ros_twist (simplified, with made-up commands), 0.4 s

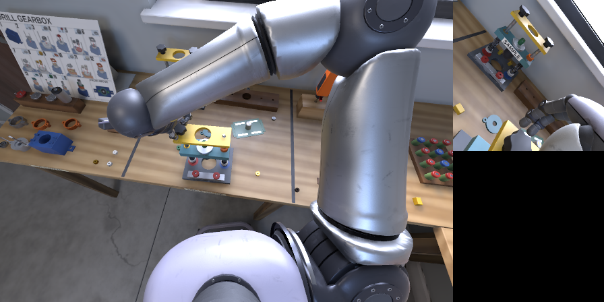R 389 89 230, 0 0 -100, 94 -33 0, 43, tips 13 12 104, 20 67 105, 6 67 105, -8 34 55. Base. Head -6 63. Camera 114 -7 614, 45 -5 -89, -10 -99 0

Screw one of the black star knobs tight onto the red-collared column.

twist: {linear: {x: 0.001, y: -0.003, z: 0.001}, angular: {x: 0.00, y: 0.00, z: 0.00}}
gripper: {position: 0.043}
thumb: {thumb_x: 0.000, thumb_y: 0.000, thumb_z: 0.000}
index: {index_x: 0.000, index_y: 0.000, index_z: 0.000}
middle: {middle_x: 0.000, middle_y: 0.000, middle_z: 0.000}
ring: {ring_x: 0.000, ring_y: 0.000, ring_z: 0.000}
cmd_vel: {linear: {x: 0.000, y: 0.000}, angular: {z: 0.000}}
head: {pan: 0.00, tilt: 0.00}
